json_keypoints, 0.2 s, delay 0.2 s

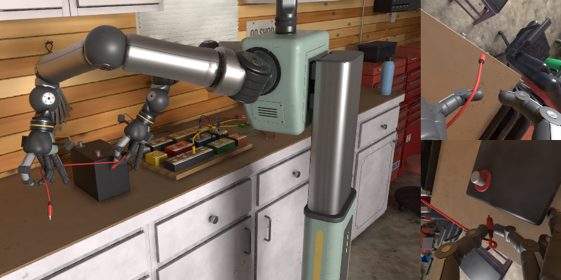R 516 255 144, 34 51 -79, 14 -86 -50, 5, tips 0 -13 144, 23 86 141, 0 10 147, -23 84 143. L 534 558 177, -10 37 -92, -25 89 39, 20, tips 0 20 129, 23 -103 129, 0 -18 131, -23 -104 128. Base. Camera -381 1207 658, 47 -82 -33, -87 -50 -2
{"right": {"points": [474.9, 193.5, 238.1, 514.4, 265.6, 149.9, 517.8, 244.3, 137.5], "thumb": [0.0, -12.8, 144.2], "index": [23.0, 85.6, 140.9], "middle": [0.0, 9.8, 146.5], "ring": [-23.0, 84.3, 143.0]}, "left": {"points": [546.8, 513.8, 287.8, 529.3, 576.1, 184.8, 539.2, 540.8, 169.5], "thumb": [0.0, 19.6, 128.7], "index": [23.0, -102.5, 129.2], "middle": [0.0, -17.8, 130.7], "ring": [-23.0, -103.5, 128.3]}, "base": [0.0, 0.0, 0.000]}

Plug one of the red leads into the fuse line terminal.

{"right": {"points": [475.1, 193.1, 237.5, 514.5, 263.8, 148.4, 517.4, 246.7, 138.3], "thumb": [0.0, 10.9, 131.5], "index": [23.0, 79.0, 144.3], "middle": [0.0, -25.2, 123.6], "ring": [-23.0, 88.5, 140.0]}, "left": {"points": [544.1, 527.1, 322.7, 525.9, 589.4, 219.8, 536.1, 553.9, 204.3], "thumb": [0.0, 19.7, 128.7], "index": [23.0, -103.0, 129.5], "middle": [0.0, -17.6, 130.7], "ring": [-23.0, -102.5, 129.3]}}
